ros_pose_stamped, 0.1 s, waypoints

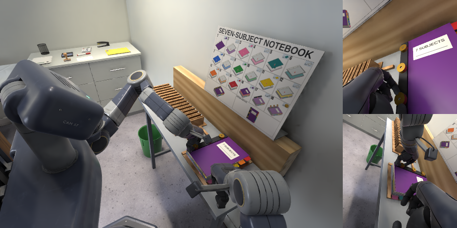R 368 -148 115, 0 0 -100, 46 89 0, 19, tips 17 24 106, 17 70 108, 6 44 74, -10 41 66, -21 39 60. L 452 78 43, 0 0 -100, -91 -41 0, 9, tips 17 -29 107, 18 -63 108, 7 -44 68, -10 -40 61, -21 -40 55. Base. Camera 133 -320 594, 37 71 -60, 88 -47 -1
right_pose: {position: {x: 0.3682, y: -0.1476, z: 0.1150}, orientation: {x: 0.237, y: 0.972, z: -0.001, w: 0.002}}
right_gripper: {position: 0.0186}
right_thumb: {thumb_x: 0.0172, thumb_y: 0.0236, thumb_z: 0.1065}
right_index: {index_x: 0.0173, index_y: 0.0704, index_z: 0.1077}
right_middle: {middle_x: 0.0063, middle_y: 0.0438, middle_z: 0.0739}
right_ring: {ring_x: -0.0098, ring_y: 0.0406, ring_z: 0.0659}
right_little: {little_x: -0.0212, little_y: 0.0387, little_z: 0.0597}
left_pose: {position: {x: 0.4519, y: 0.0777, z: 0.0430}, orientation: {x: -0.839, y: 0.544, z: 0.002, w: 0.001}}
left_gripper: {position: 0.0093}
left_thumb: {thumb_x: 0.0174, thumb_y: -0.0289, thumb_z: 0.1068}
left_index: {index_x: 0.0177, index_y: -0.0625, index_z: 0.1079}
left_middle: {middle_x: 0.0066, middle_y: -0.0439, middle_z: 0.0683}
left_ring: {ring_x: -0.0098, ring_y: -0.0404, ring_z: 0.0611}
left_little: {little_x: -0.0209, little_y: -0.0402, little_z: 0.0552}
base: {forward: 0.0000, left: 0.0000, turn_left: 0.000}

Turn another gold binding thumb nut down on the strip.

right_pose: {position: {x: 0.3682, y: -0.1472, z: 0.1148}, orientation: {x: 0.237, y: 0.972, z: -0.001, w: 0.002}}
right_gripper: {position: 0.0184}
right_thumb: {thumb_x: 0.0172, thumb_y: 0.0237, thumb_z: 0.1064}
right_index: {index_x: 0.0172, index_y: 0.0705, index_z: 0.1076}
right_middle: {middle_x: 0.0063, middle_y: 0.0438, middle_z: 0.0740}
right_little: {little_x: -0.0209, little_y: 0.0386, little_z: 0.0597}
left_pose: {position: {x: 0.4519, y: 0.0777, z: 0.0430}, orientation: {x: -0.711, y: 0.704, z: 0.002, w: 0.001}}
left_gripper: {position: 0.0000}
left_thumb: {thumb_x: 0.0183, thumb_y: -0.0421, thumb_z: 0.1001}
left_index: {index_x: 0.0201, index_y: -0.0472, index_z: 0.1001}
left_middle: {middle_x: 0.0066, middle_y: -0.0439, middle_z: 0.0663}
left_ring: {ring_x: -0.0099, ring_y: -0.0406, ring_z: 0.0600}
left_little: {little_x: -0.0210, little_y: -0.0404, little_z: 0.0545}
base: {forward: -0.0003, left: 0.0000, turn_left: 0.000}
